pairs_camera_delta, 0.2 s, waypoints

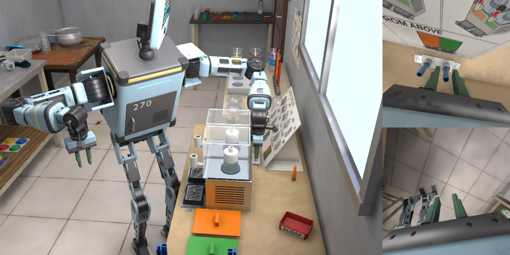R -431 141 1527, 3 87 50, -86 28 -43, 29. L 325 129 1878, 3 87 50, -13 50 -86, 30. Base. Camera 1109, -3 -87 -50

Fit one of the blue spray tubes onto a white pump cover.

R: position x=+0 y=+0 z=+0 | L: position x=+0 y=+1 z=+1 | base forward=+0 left=+0 turn_left=+0.0
